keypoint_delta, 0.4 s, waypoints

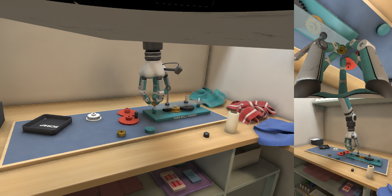R 36 199 691, 8 100 4, -99 9 -13, 33, tips 0 -25 146, 24 -8 147, 15 20 147, -14 20 146, -23 -7 146. Camera 289, 1 27 96, 100 -5 0

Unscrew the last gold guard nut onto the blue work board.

R500500500488503457514497543t500500500i500500500m500500500r500500500l500500500
